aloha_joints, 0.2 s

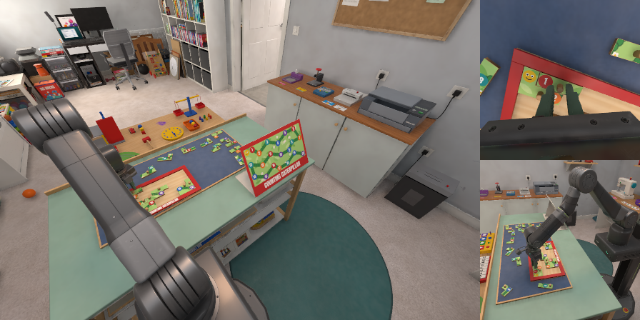R joints -9 63 68 0 49 -15, 663 33 812, 0 0 -100, 42 -91 0, 19. Torso joints 492. Base. Head -38 44. Camera -102 -50 1538, 57 -44 -69, -61 -79 0
[-0.164, 1.101, 1.191, -0.004, 0.849, -0.264, 0.17, 0.492, 0.000, 0.000, 0.000, -0.657, 0.759]

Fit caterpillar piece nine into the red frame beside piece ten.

[-0.173, 1.086, 1.153, -0.005, 0.891, -0.237, 0.22, 0.492, 0.000, 0.000, 0.000, -0.654, 0.760]
